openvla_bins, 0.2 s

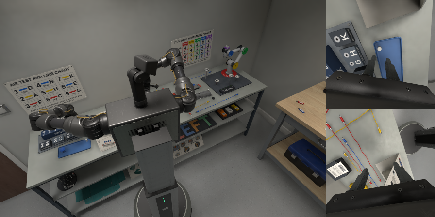R -123 -71 1522, 7 72 69, 22 66 -72, 71. L -662 211 1503, 7 72 69, -7 69 -72, 28. Base. Camera 1248, -7 -72 -69

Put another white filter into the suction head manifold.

128 128 128 128 128 128 165 134 134 138 128 126 126 64 128 128 128
